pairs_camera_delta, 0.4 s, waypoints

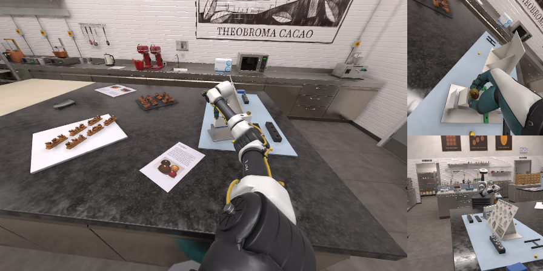R 83 -125 861, -4 81 59, 4 -58 81, 20, tips 15 30 124, 24 64 125, 6 66 124, -9 40 61, -21 39 55. Base. Head -58 34. Camera 563, 3 -81 -58

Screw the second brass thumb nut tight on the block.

position x=+0 y=+1 z=+0 rotation rx=-1.2 ry=+29.8 rz=+21.3 grip=-15 thumb thumb_x=+1 thumb_y=+14 thumb_z=-4 index index_x=-1 index_y=-8 index_z=-2 middle middle_x=+0 middle_y=-4 middle_z=-1 ring ring_x=-1 ring_y=+0 ring_z=-3 little little_x=+0 little_y=+0 little_z=-2 | base forward=+0 left=+0 turn_left=+0.0 | head pan=+0.5 tilt=+0.0
